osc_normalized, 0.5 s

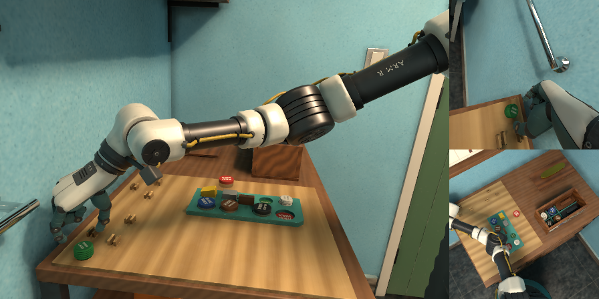R 439 -712 61, -8 -24 -97, 96 -29 0, 31, tips 15 15 124, 15 78 125, 6 43 74, -10 40 66, -21 39 60. Base. Camera 680 -229 395, -77 -55 -32, -59 81 5

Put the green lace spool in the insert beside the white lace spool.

[0.008, -0.002, -0.179, 0.000, 0.000, 0.000, 0.35, 0.000, 0.000, 0.000, 0.000, 0.000, 0.000, 0.000, 0.000, 0.000, 0.000, 0.000, 0.000, 0.000, 0.000, 0.000, 0.000, 0.000, 0.000]
